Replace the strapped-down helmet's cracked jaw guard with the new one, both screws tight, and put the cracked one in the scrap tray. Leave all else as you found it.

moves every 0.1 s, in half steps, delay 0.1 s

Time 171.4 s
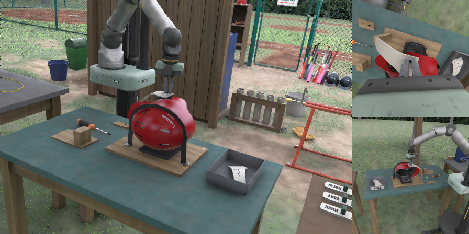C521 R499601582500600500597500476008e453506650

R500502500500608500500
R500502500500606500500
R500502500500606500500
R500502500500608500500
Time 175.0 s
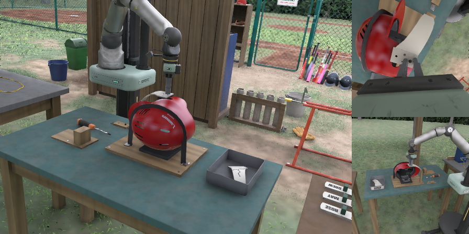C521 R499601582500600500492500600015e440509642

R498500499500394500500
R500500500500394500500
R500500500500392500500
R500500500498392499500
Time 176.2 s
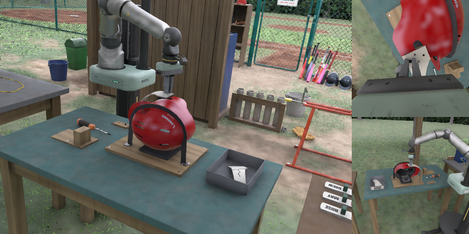C521 R499601582500600500422500438008e428518632

R500500500500608500500
R500500500500608500497
R500500500500608500505
R500500500500608500500
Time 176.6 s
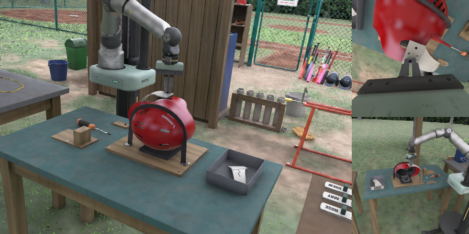C521 R499601582500600500401500512008e431514635

R500500500500608500500
R502502501502608501500
R502502501502608501500
R502502501500606500500
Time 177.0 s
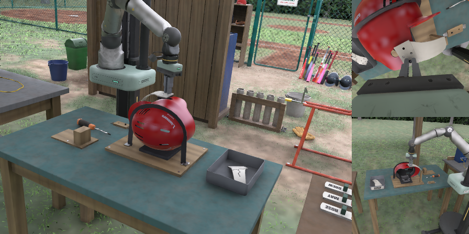C521 R499601582500600500441500581008e436511639

R502502501500606500500
R502500501500608500500
R502500501500608500500
R502500501500606500500
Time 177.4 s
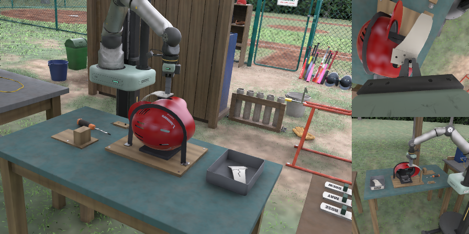C521 R499601582500600500519500598008e441508643

R502502501502608501500
R502502501500608500500
R502502501500606500500
R502502501501606498500
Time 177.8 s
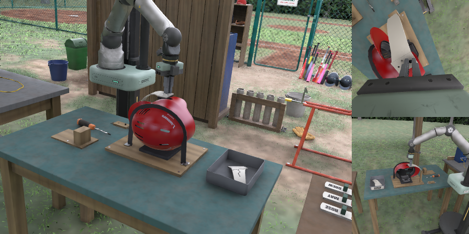C521 R499601582499600500585501553008e447507647

R502502501501608498500
R500502500500608500500
R500502500500606500500
R500502500500606500500
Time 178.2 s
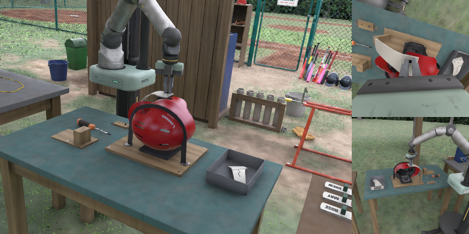C521 R499601582500600500597500474008e452506650

R500502500500608500500
R500502500500608500500
R500502500500608500500
R500502500502608501500
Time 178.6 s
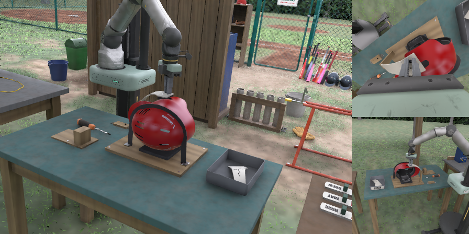C521 R499601582500600500547500412008e457506653

R500502500502608501500
R500502500500606500500
R500502500500606500500
R500502500500608500500
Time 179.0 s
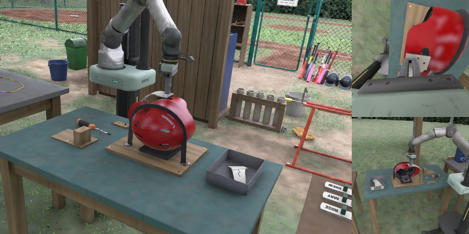C521 R499601582500600500478500403008e463507656

R500502500499600502500
R500502500499562502500
R500502500500522500500
hold
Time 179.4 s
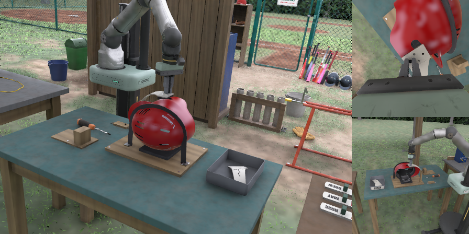C521 R499601582500600500417500444008e467508659

hold
R500502500500454500510
R500502500500408500507
R500500500500392500500
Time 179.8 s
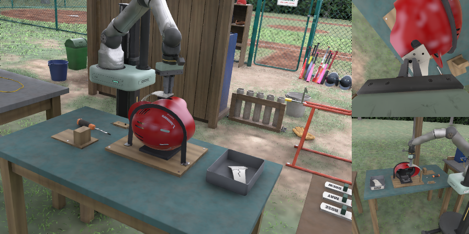C521 R499601582500600500423500436018e467508659

R500500500500390500500
R503500499500390500500
R500500500500392500500
R500500500500392500500
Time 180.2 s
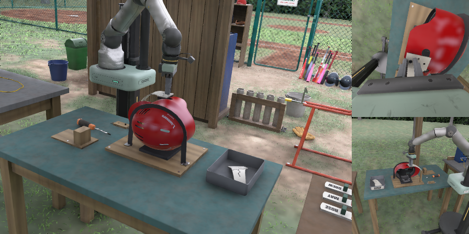C521 R499601582500600500495500400015e461507655

R500500500500392500500
R500500500501392498500
R500500500501392498500
R500500500500392500500
